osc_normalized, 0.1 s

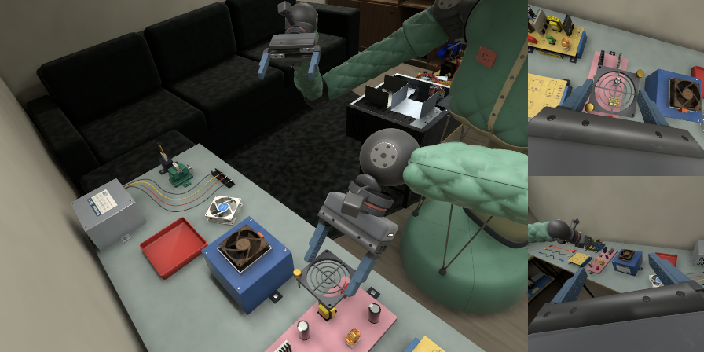R 735 -81 338, 58 78 -25, 80 -59 1, 110. L 849 342 179, 62 23 -75, 34 -94 0, 79. Camera 991 621 670, -16 -74 -65, -93 34 -15

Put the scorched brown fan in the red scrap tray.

[0.093, 0.101, -0.080, -0.046, 0.050, -0.073, -1.00, -0.026, 0.046, 0.001, -0.004, 0.000, -0.001, -0.25]
